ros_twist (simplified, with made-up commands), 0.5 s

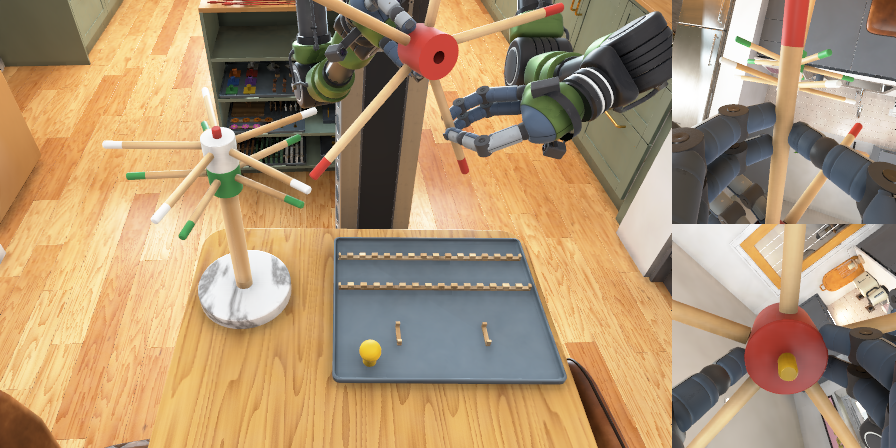R 621 -137 1489, 96 26 6, -8 52 -85, 42, tips 0 -29 144, 12 30 146, -12 30 147. L 643 -77 1379, -37 -84 -39, 93 -34 -15, 5, tips 0 10 143, 12 -12 146, -12 -12 146. Base. Camera 1198 -315 1762, -71 10 -69, 14 99 0

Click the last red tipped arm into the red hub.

right_twist: {linear: {x: 0.001, y: 0.004, z: -0.011}, angular: {x: 0.00, y: 0.00, z: 0.00}}
right_gripper: {position: 0.028}
right_thumb: {thumb_x: 0.000, thumb_y: 0.000, thumb_z: 0.000}
right_index: {index_x: 0.000, index_y: 0.006, index_z: 0.004}
right_middle: {middle_x: 0.000, middle_y: 0.006, middle_z: 0.003}
left_twist: {linear: {x: -0.001, y: -0.005, z: 0.012}, angular: {x: 0.00, y: 0.00, z: 0.00}}
left_gripper: {position: 0.000}
left_thumb: {thumb_x: 0.000, thumb_y: 0.000, thumb_z: 0.000}
left_index: {index_x: 0.000, index_y: 0.000, index_z: 0.000}
left_middle: {middle_x: 0.000, middle_y: 0.000, middle_z: 0.000}
cmd_vel: {linear: {x: 0.000, y: 0.000}, angular: {z: 0.000}}
